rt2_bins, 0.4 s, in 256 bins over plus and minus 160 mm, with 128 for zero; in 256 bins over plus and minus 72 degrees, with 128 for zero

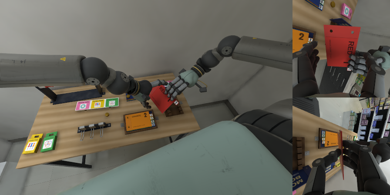R 370 -257 218, -14 81 -57, -10 56 82, 0, tips 0 -7 143, 23 9 146, 0 9 146, -23 8 146. L 405 -190 218, 11 -67 -73, 12 -72 68, 122, tips 0 71 145, 23 -69 146, 0 -69 147, -23 -69 147. Base. Head -22 55. Camera 121 -29 655, 53 -21 -82, -37 -93 0

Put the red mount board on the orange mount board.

0 128 128 128 128 128 128 255 128 128 128 128 128 128 128 128 128 128 128 128 135 115 112 128 130 128 33 128 123 128 128 134 128 128 133 128 128 132 128 128 128 128 128 128
